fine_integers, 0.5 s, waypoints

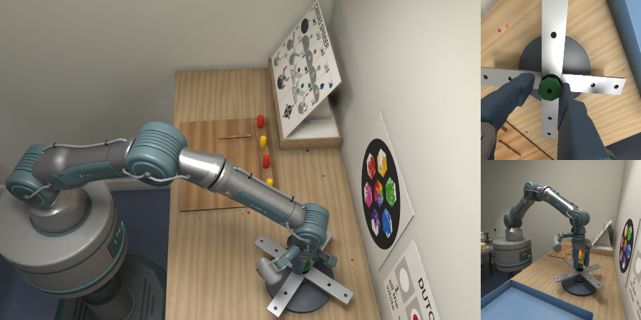R 708 -169 113, -1 1 -100, -74 -67 0, 46. Base. Camera 547 -657 1260, 0 60 -80, 100 0 0
70843,-16923,11331,-28651,12742,149,4594,0,0,0

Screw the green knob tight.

70766,-16565,11385,-27443,15123,39,594,17,-72,-1
